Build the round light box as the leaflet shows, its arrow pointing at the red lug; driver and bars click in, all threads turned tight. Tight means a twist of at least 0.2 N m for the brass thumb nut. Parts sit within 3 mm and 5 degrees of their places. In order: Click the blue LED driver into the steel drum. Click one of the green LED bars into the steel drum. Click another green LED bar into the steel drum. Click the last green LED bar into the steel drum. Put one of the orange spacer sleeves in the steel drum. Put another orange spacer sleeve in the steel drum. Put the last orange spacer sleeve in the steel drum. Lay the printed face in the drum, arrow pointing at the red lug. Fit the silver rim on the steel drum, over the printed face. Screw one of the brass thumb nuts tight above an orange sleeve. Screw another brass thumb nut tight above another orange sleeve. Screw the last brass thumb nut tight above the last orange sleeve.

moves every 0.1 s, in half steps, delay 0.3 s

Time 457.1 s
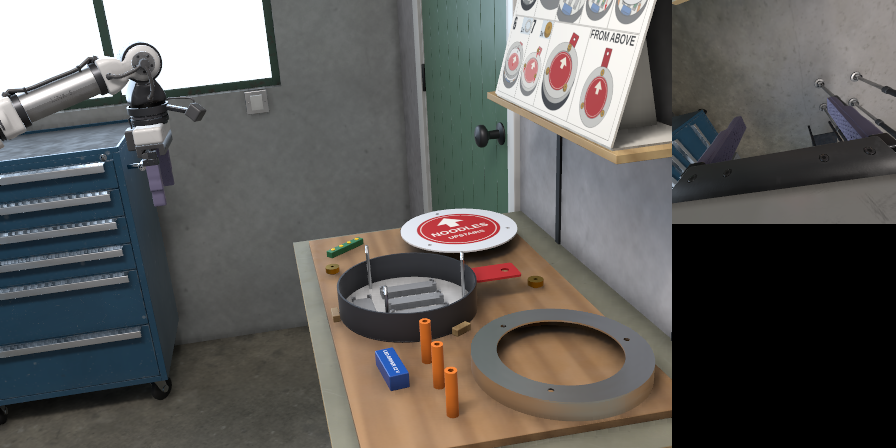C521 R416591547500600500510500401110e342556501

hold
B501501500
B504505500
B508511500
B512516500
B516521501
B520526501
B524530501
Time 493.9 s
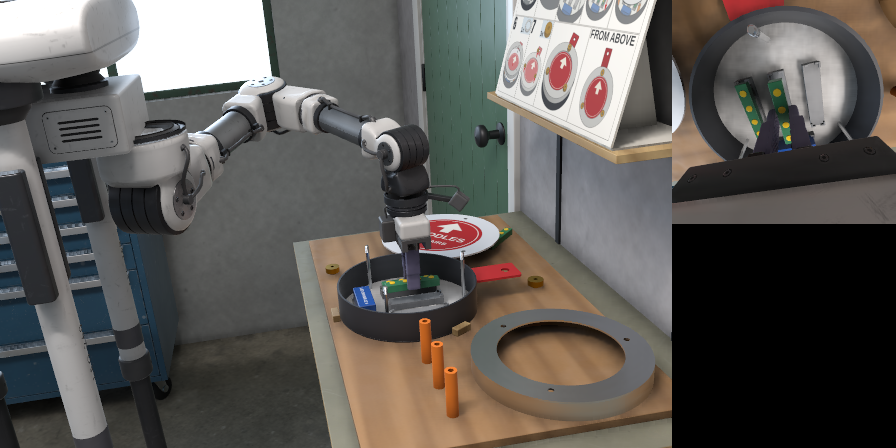C521 R520630513500600500512500401015e462562582

R500518500
R500518500
R500526500
R500532500
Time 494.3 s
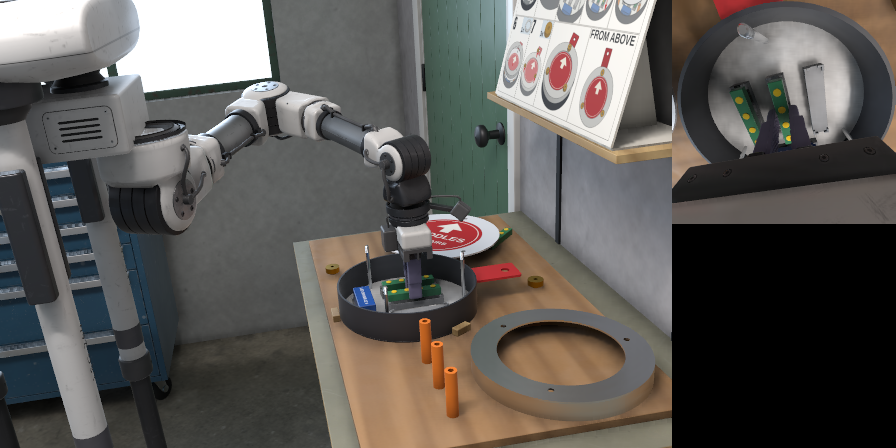C521 R521635513500600500511500401015e463565582

R500532500
R500530500
R500514500
R500498500e498492499
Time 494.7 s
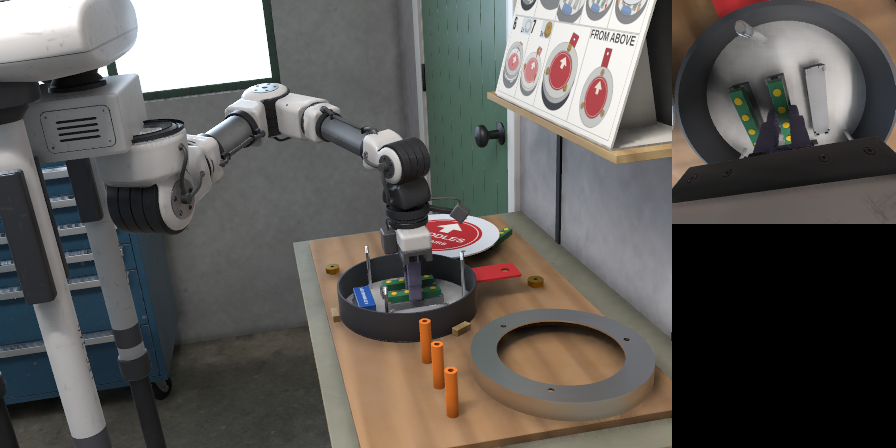C521 R521635513501600500511500401015e463565582

R500494500
hold
hold
R500496500
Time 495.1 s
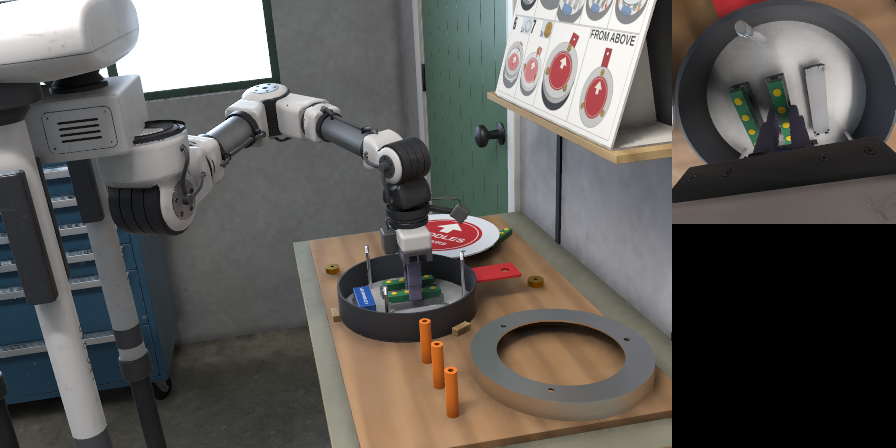C521 R521635513500600500511500401015e463565582

R500498500500500500510
hold
hold
hold
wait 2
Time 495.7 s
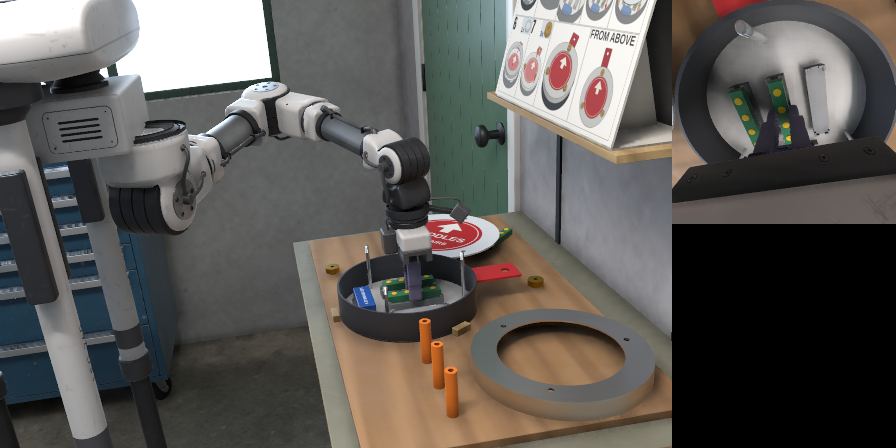C521 R521635513501600500511500401015e463564582

R500496500
R504474502
R510448510500500500475
R531446540
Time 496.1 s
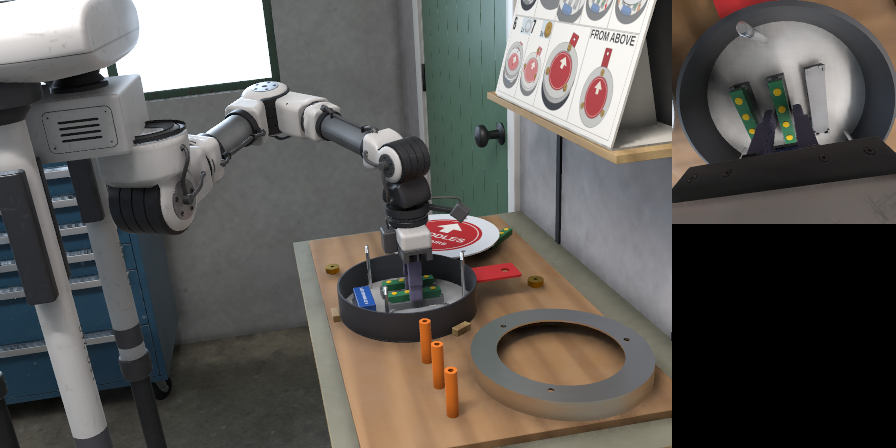C521 R521635513500600500511500401025e463564582

R557458570e487486502
R574478589e498496499
R580494595e508508498
R582502596e516512495
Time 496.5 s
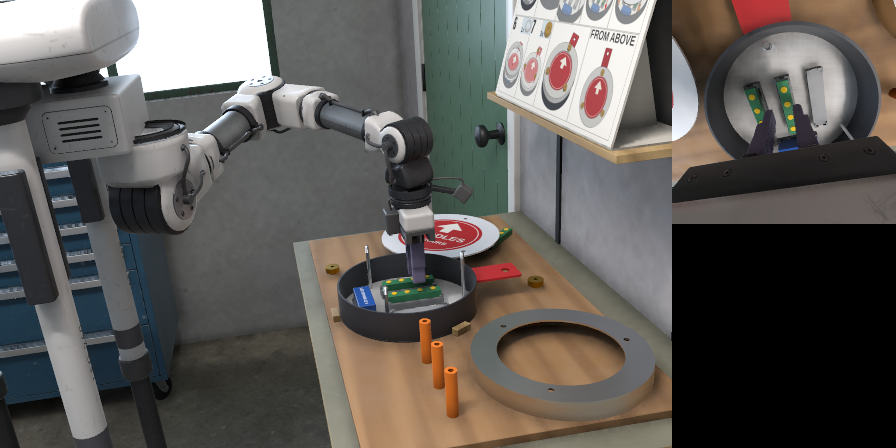C521 R524627516501600500511500401019e461561582

R582502596
R581502597502500496500
R583504598503500490500
R586504600506500473500e501518503
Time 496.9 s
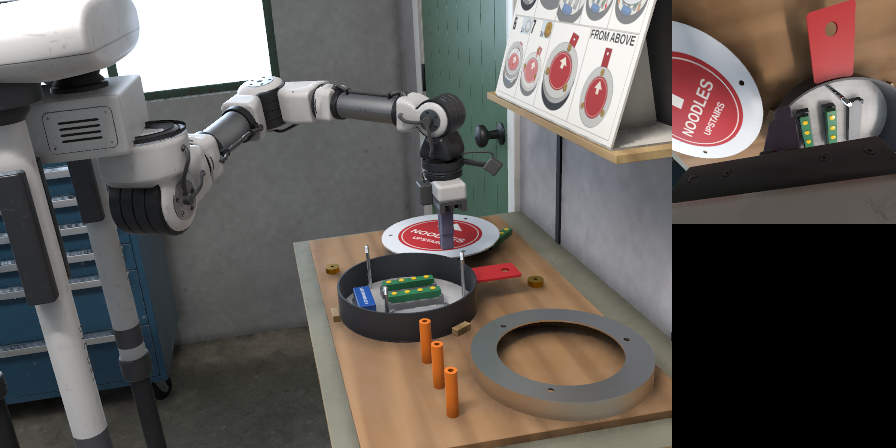C521 R541624536500600499511499401000e462562582

R588502601505500457500e482520513
R585502602506500451500e470526518
R582508596506500451500e475538516
R559524567506500464500
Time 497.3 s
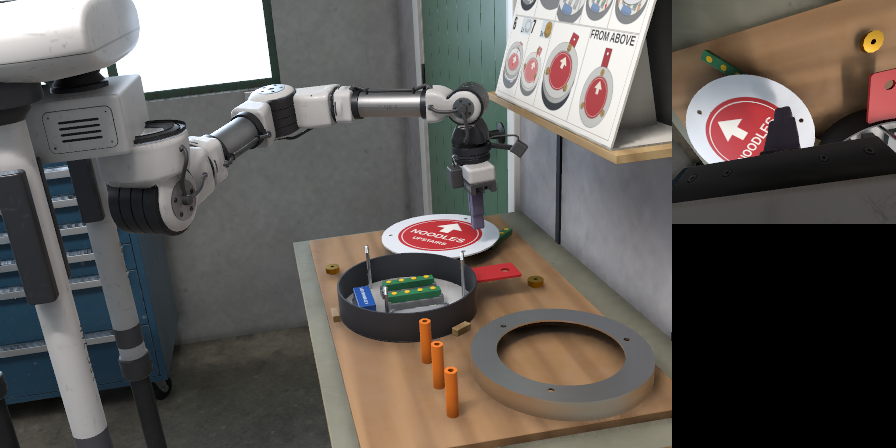C521 R559624556509600500511499401000e466566581

R531538535504500480500
R513530514503500490500
hold
hold
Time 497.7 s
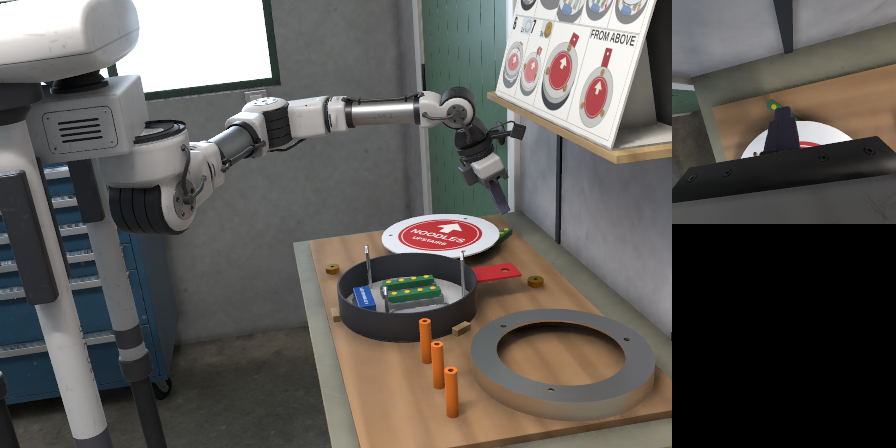C521 R574626575539592504511499401000e462573583

R499500497
R501504498
R498518499
R498532499
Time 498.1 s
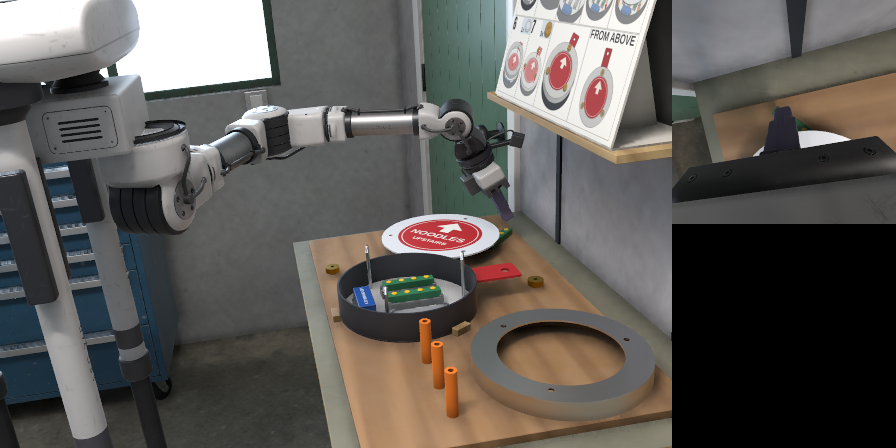C521 R576629577543590505511500401000e461576584

R498532499
R498524499
R498514499
R499506497
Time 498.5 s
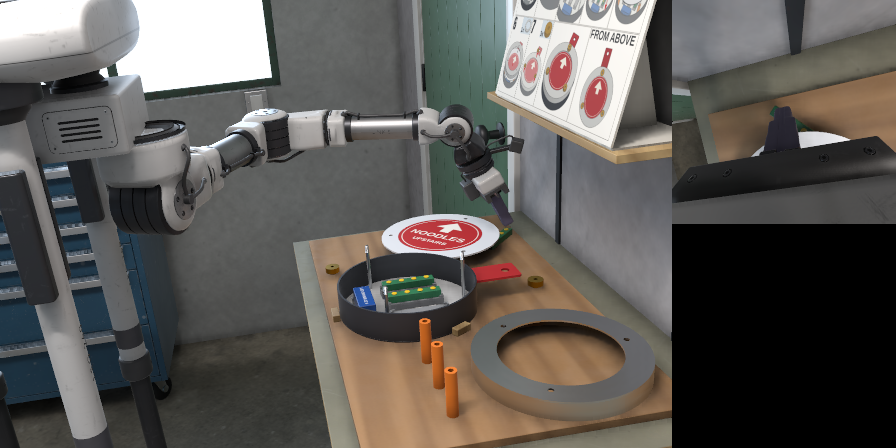C521 R576633577543590505511500401000e461578584

R501506478499500502500e508494498
R501506453498500504500e515492494
R503508437498500504500e518492492
R505508434498500504500
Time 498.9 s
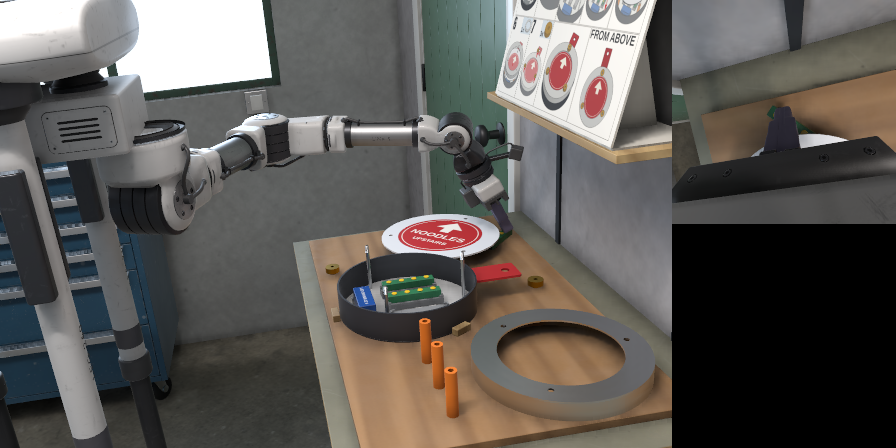C521 R576636577543590505511500401000e460579584

R503508433498500504500
R503508433500500504500
R501508436499500506500e523492488
R501506444
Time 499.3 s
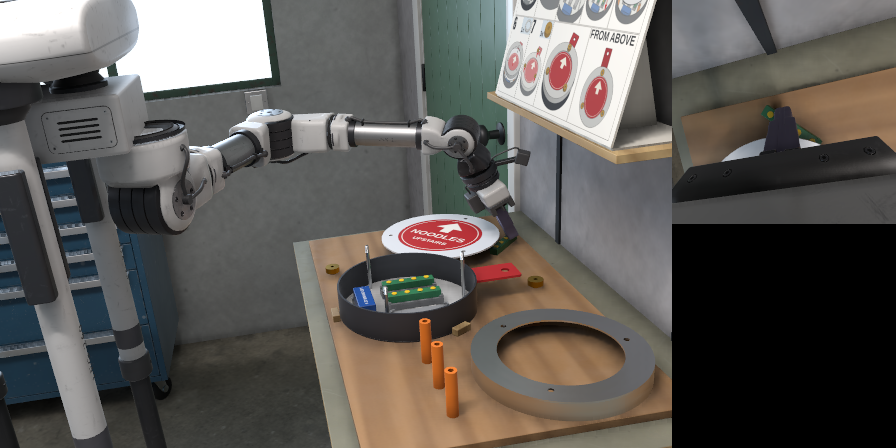C521 R576636566542591505512500401000e463577583

R501498469
R500496488497500501530
R496488498496492500500
R495480497492480502500
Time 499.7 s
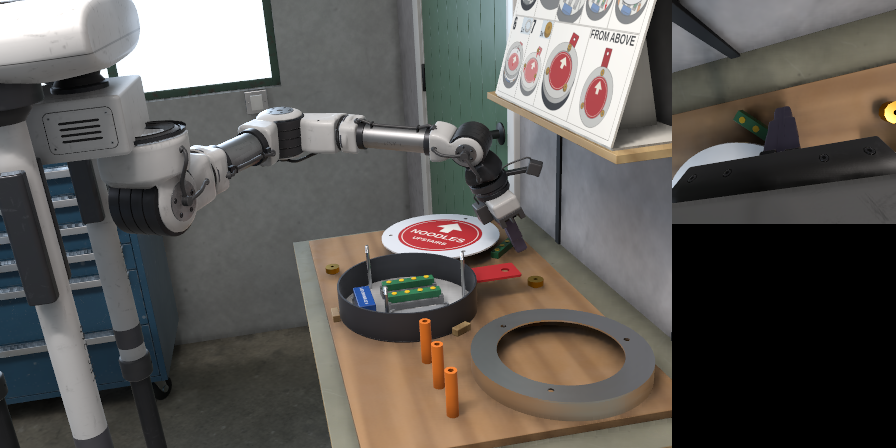C521 R576637553539592505512500401000e468576580

R490480492485460503500
R487486491477442505500e504492497
R483490489474432506500e504492497
R483490489474430506500e504492497
